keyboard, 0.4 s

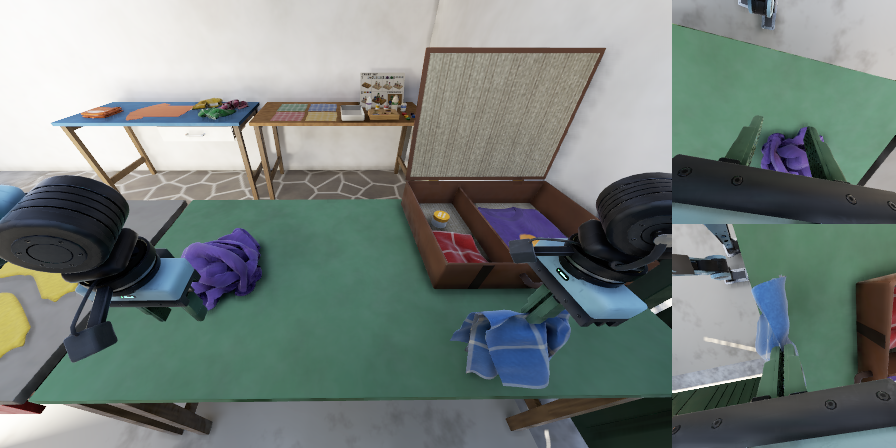R 327 354 181, 0 100 0, -1 0 100, 3. L -251 347 179, 0 100 9, -100 0 -1, 50. Base. Head 0 41. Camera 1379, 0 66 75, 100 0 0

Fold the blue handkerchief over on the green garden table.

R> x3 B 88 -39 0.0
